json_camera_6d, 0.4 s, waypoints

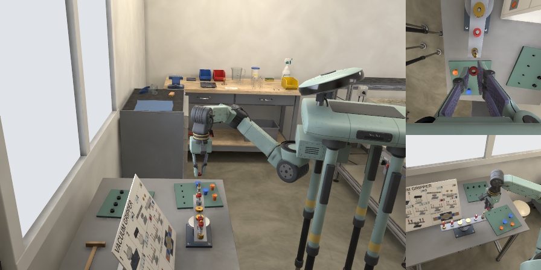R -13 150 1425, -4 93 36, -99 1 -13, 17. Base. Camera 860, 4 -93 -36
{"arm": {"position": [-0.013, 0.150, 1.425], "rotation": [0.129, 0.366, -0.921, -0.991, 0.012, -0.135], "gripper": 0.017}, "base": [0.000, 0.000, 0.000]}

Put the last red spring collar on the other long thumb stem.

{"arm": {"position": [-0.012, 0.153, 1.399], "rotation": [0.129, 0.362, -0.923, -0.991, 0.010, -0.135], "gripper": 0.000}, "base": [0.000, 0.000, 0.000]}
